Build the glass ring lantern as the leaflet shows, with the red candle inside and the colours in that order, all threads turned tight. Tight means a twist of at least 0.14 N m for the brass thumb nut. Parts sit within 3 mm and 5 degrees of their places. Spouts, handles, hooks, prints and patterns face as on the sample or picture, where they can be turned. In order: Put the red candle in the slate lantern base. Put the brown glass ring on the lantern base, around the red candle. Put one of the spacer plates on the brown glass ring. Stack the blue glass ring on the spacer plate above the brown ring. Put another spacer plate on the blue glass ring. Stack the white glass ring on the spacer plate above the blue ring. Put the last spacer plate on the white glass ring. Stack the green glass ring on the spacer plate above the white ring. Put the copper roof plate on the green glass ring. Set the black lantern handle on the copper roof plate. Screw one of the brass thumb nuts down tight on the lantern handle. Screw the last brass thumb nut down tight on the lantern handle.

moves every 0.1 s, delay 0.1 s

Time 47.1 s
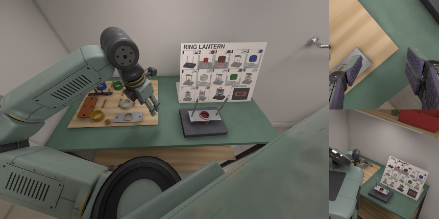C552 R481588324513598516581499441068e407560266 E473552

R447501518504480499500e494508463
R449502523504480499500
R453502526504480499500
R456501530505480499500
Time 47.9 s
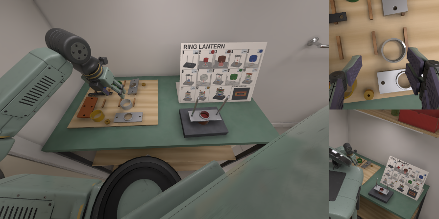C552 R440589346502595533600499496068e404563248 E473552

R462501540505480501500
R462501540506480502500e502498520
R462501540506480502500
R462502540505480502500
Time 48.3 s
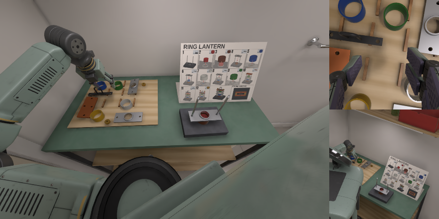C552 R425590360492592537598499521068e405561255 E473552

R462502540505480503500
R464504537505482503500
R470506532504486503500
R479507524503491502500
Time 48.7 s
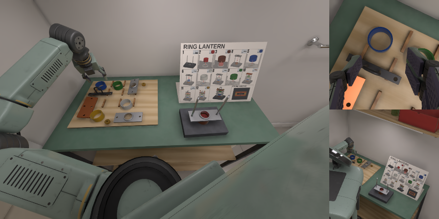C552 R406592378478590539586500550068e407559266 E473552

R489507515502495501500
R497506507501498501500
hold
hold
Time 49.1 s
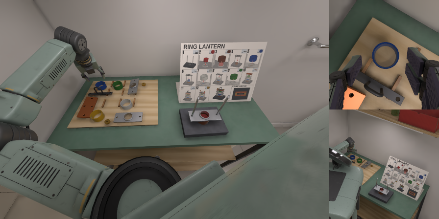C552 R402594383474589539583500556068e408560272 E473552

hold
hold
R498512505500500500504
R496524509
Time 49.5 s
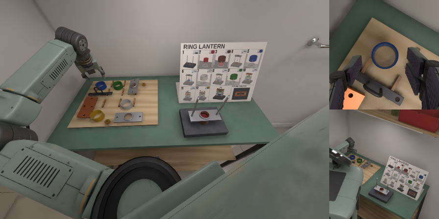C552 R402594383474588539583500556068e408560272 E473552

R496533509
R498532506
R499523503
R500513501
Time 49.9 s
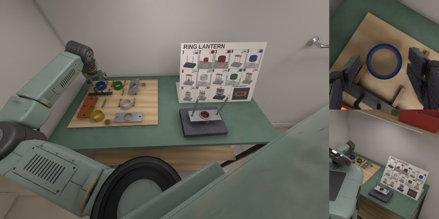C552 R400607386474589538583500556072e408566274 E473552

R501506500
hold
hold
hold
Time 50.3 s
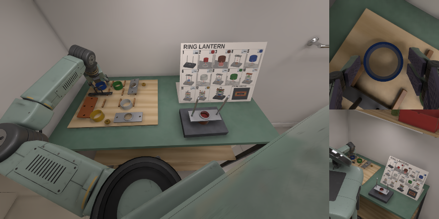C552 R400610386474588539583500556072e407568274 E473552

R500499500500500500480
hold
hold
hold
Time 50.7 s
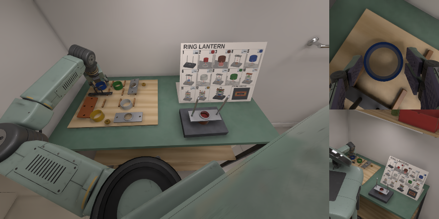C552 R400610386474588539583500556065e407568273 E473552

hold
hold
R500500500500500500492
hold
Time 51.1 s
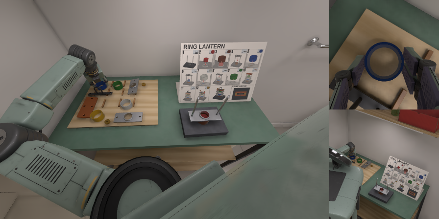C552 R400610386474588539583500556057e408568273 E473552

R501496500
R505487500
R514477500500502500504
R526469499500503500500
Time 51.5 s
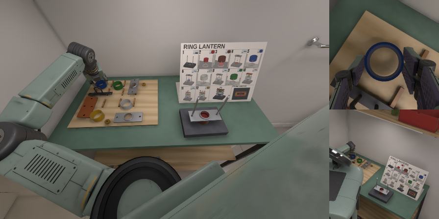C552 R401607386474588539583500556057e408566274 E473552

R536467498500504500500
R543467498500505500500
R546469498500505500500e506485509
R548471498499505500500
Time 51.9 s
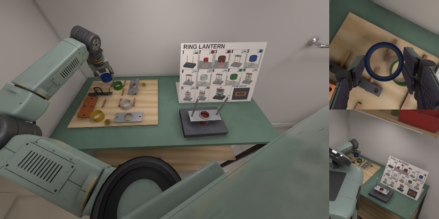C552 R418592386476588541586500550057e409559275 E473552

R549472499499505500500
R547473499500505500500
R548472498500506499500
R546472498500506499500
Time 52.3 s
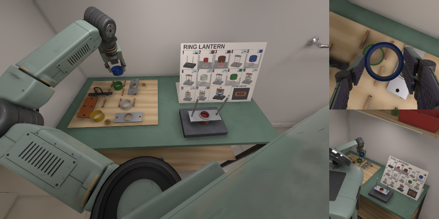C552 R436582385479588542589500545057e413552280 E473552

R547473499500506500500
R547473499500505500500
R548472498500505500500
R549472496500505500500
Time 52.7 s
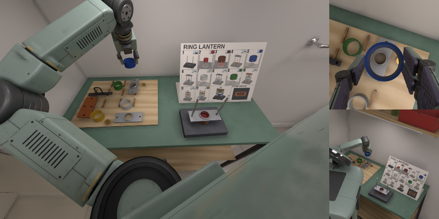C552 R458569384483588544593500536057e419544286 E473552

R547475494500506500500
R549477490500506499500
R548480485500505499500e517487512
R547483480500505500500e516488510
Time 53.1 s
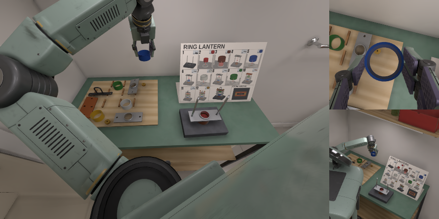C552 R479558381487588545596500529057e427536293 E473552

R547486476500506500500
R544490472500506500500e512490507
R543493467499505500500e510501514
R541497463499505500500e510503515
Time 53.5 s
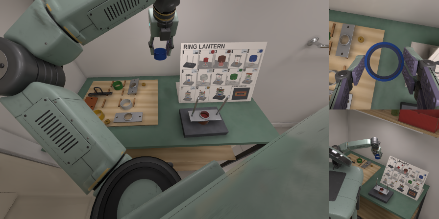C552 R499553370490588546598500521057e433531296 E473552

R540499461499506500500e510498509
R538499461500506500500e511491504
R537500461500505499500e514489504
R537501461499505499500e516488505
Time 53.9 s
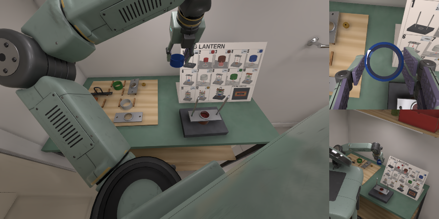C552 R515552354493588547599501513057e437530301 E473552

R539502460499506500500e519486506
R538502461499506500500e523493514
R538507461500505500500e527500521
R536515463500505499500e526499518
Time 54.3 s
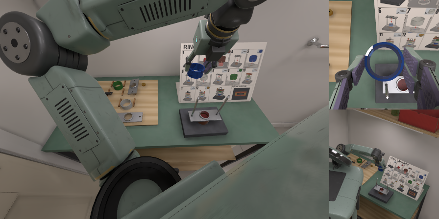C552 R532553337498588547600500505057e445525304 E473552

R531526467499505500500e525504520
R527537472499505500500e524512524
R520546480e518515521
R512551488e509512514
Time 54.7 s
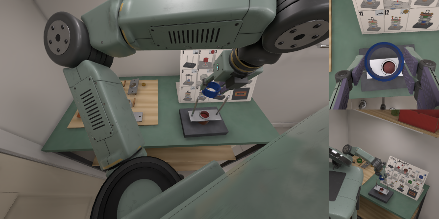C552 R544565324500588547600501498057e456527313 E473552

R506549494499501499500e504513511
R502545498e504525517
R500535499e504528518
R500522500500500500500e503518511
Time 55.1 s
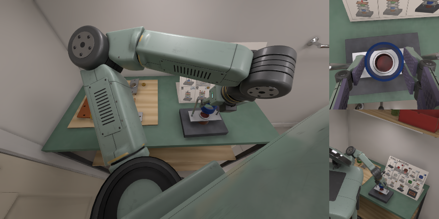C552 R547583322501588547600500498057e460534320 E473552

R500510500e502507504
R500504499
hold
hold
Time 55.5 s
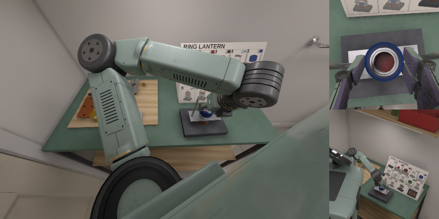C552 R547590322501588547600500498057e461539322 E473552

hold
R500505500
R500511500
R500511500
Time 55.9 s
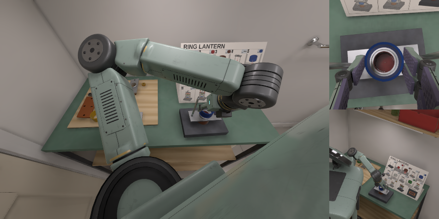C552 R547591322501588547600500498057e461539323 E473552

R500508499
R500506499
R500505500
hold
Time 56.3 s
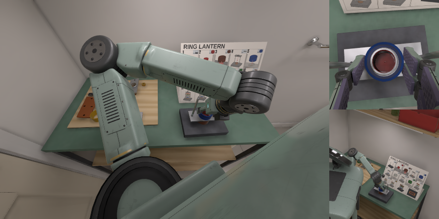C552 R547595321501588547600500498057e461540323 E473552

hold
R500500500500500500510
R500500500500500500507
hold
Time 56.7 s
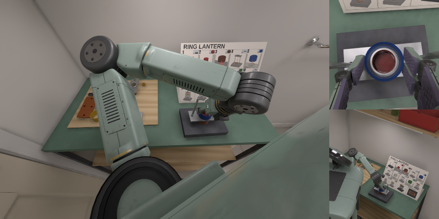C552 R547595321501588547600500498060e461540323 E473552

hold
R500499500
R500491500
R500481500
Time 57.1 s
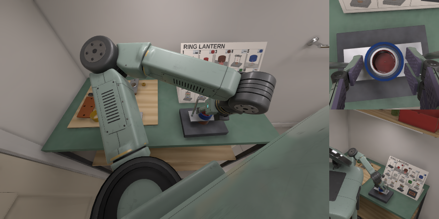C552 R547595321501588547600500498064e461540323 E473552

R500468501
R499457501e499487493
R498449501e499486492
R496448502500499500500e499485491
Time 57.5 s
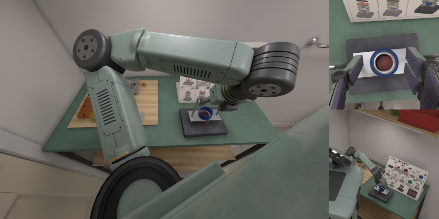C552 R547582322501588547600500498064e460536321 E473552

R487451505499494500500e495485488
R477456510497489500500e489488487
R464473516495482500500e480495486
R455490520493478500500e472503486
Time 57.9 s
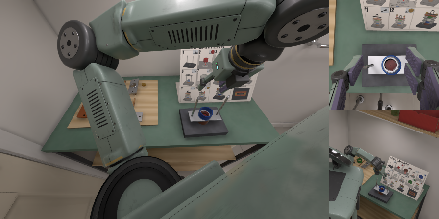C552 R540560325497590544600499508064e458530316 E473552

R451506521493475499500e467508484
R452516520493475498500e463502475
R454520517494476498500e464502473
R453521514494476497500e466510477
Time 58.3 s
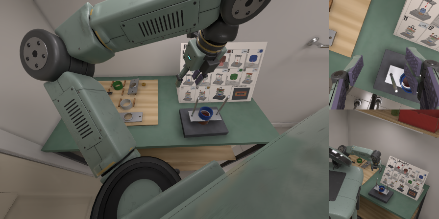C552 R519563333486594531590500543064e444532308 E473552

R452523511494476496500e467518480
R451524508495475496500e467517476
R452522504496476496500e469505464
R452522501496476495500e470504460
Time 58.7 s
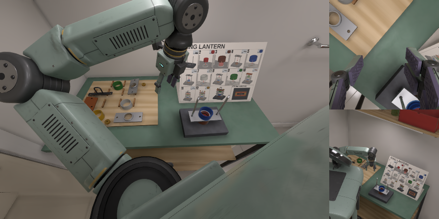C552 R499573337483597517570500572064e430538298 E473552

R452522497496476495500e471513463
R451523494496476494500
R452522491497476494500e475512455
R453521489497476494500e479504449
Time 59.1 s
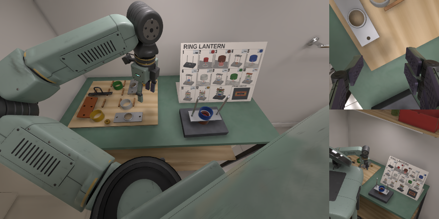C552 R478582335488599506540500592064e417543282 E473552

R454522488498477494500
R455523489499477493500
R460523490499480494500
R469520492500486496500
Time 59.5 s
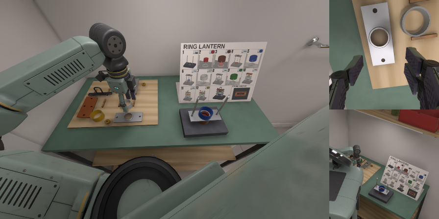C552 R459592330497600500506500600064e409548261 E473552

R482515495500492498500
R491511498500496500500
hold
hold
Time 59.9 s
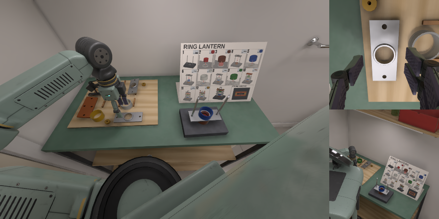C552 R452598329500600500495500600064e406554252 E473552

R500500500500500500500
hold
R500502500500500500507
R500512500
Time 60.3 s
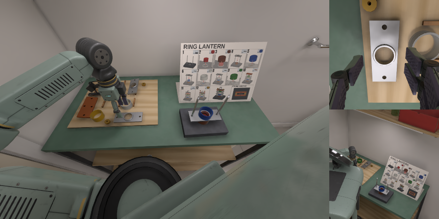C552 R452598329500600500495500600064e406554252 E473552

R500525500
R500532500
R500531501
R501522500e497514500
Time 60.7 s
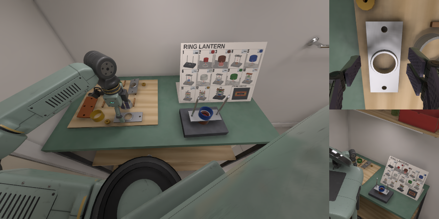C552 R452609329500600500495500600071e405557252 E473552

R501513500
R500506500
hold
hold
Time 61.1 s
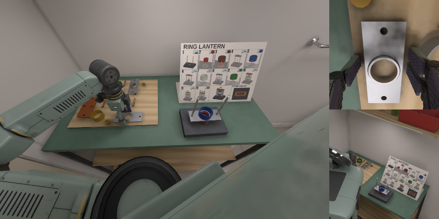C552 R452614329500600500495500600071e405562252 E473552

hold
R500499500500500500476
hold
R500500500
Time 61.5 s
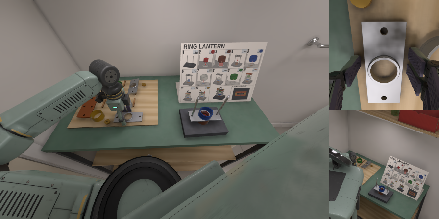C552 R452614329500600500495500600071e405561252 E473552

hold
hold
hold
hold
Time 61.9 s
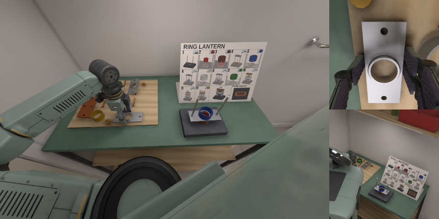C552 R452614329500600500495500600058e405561252 E473552

hold
R501495500
R503487499500502500500
R509477497500508500500
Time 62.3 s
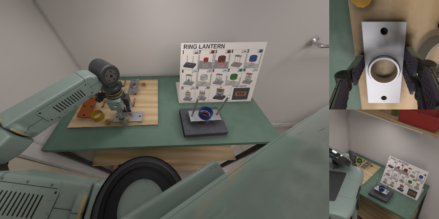C552 R452612329500600500496500600058e405561252 E473552

R517470493500517500500
R523467492500525500500e505480506
R526469491500529500500e507475506
R527472491499530499500
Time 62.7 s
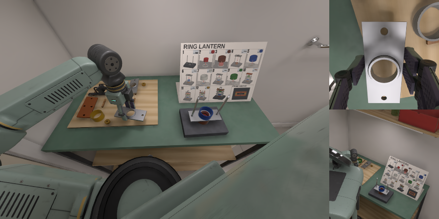C552 R460600326499600500524500597058e406555254 E473552

R526474490499530499500
R527475490500531500500
R527475490500530500500e506487514
R528474490500531500500e509479512
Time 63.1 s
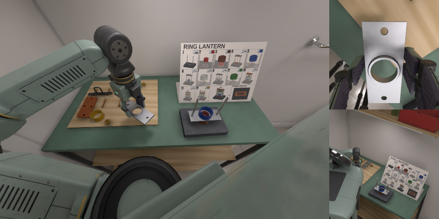C552 R471589322499600501564500577058e408550259 E473552

R528475491499530500500e508484516
R528476491499530499500
R529476491499531499500
R530477492500530500500
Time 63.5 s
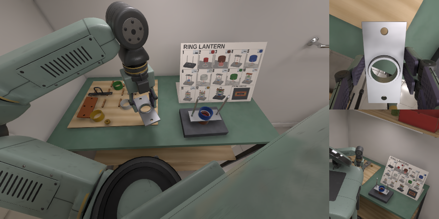C552 R483578318500600501591500541058e412543267 E473552

R532479493500530500500
R534480495500531500500
R534483496500530500500
R535484498500530499500
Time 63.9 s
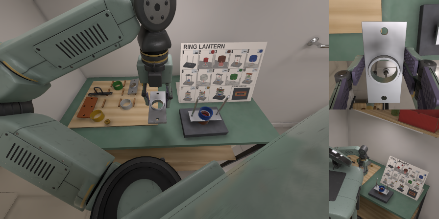C552 R495570315499600501600500503058e418540280 E473552

R536487500499530499500e526498540
R537489502500530500500e530499542
R538492503500530500500e532499540
R538494505500531500500
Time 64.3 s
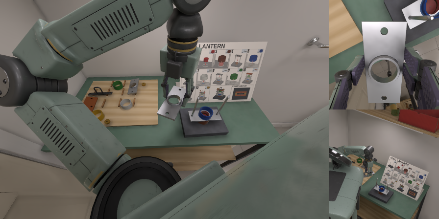C552 R512564315500600501589500454058e429538297 E473552

R538497506500531500500
R538498508500530499500
R538499508500530499500
R538501508500531499500e535499522
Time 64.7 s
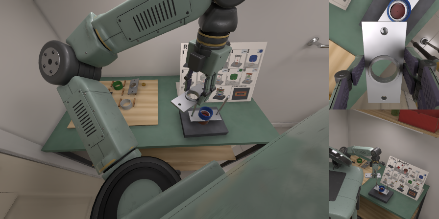C552 R526563318500600500564500423058e444538312 E473552

R538502508500531499500e533494516
R536502508501528499500
R533504508501524499500
R525506506500517500500
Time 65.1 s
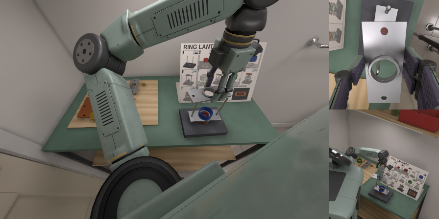C552 R544564322501600500521500402058e459538321 E473552

R515507504500509500500
R507505502500504499500
hold
R500500500500500500500
